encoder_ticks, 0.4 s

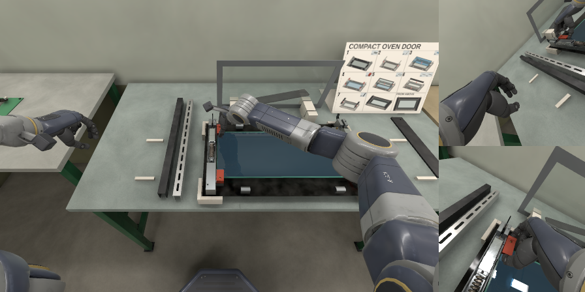R joints 15 70 -88 61 49 -48 60, 653 -3 887, 0 26 -97, 100 2 0, 29, tips 15 15 124, 15 74 126, 6 45 65, -10 42 58, -22 41 53. L joints 94 79 -83 106 85 -53 -4, 469 373 1030, 17 -5 -98, -95 25 -18, 17, tips 15 -31 125, 23 -63 125, 6 -63 126, -10 -40 66, -21 -40 59. Torso joints 600. Base. Head 0 51. Camera 109 2 1455, 62 0 -78, 0 -100 0
2222,2847,1048,2742,2605,1502,2736,29,15,15,124,15,74,126,6,45,65,-10,42,58,-22,41,53,3114,2945,1106,3259,3011,1449,1999,17,15,-31,125,23,-63,125,6,-63,126,-10,-40,66,-21,-40,59,600,0,0,2048,2048,2631

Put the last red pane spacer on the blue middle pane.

2232,2880,1074,2776,2625,1455,2729,36,16,12,124,15,81,126,6,44,71,-10,41,62,-21,39,56,3115,2946,1106,3260,3012,1449,1999,17,15,-30,125,23,-63,125,6,-63,126,-10,-40,65,-21,-40,59,600,0,0,2048,2048,2631
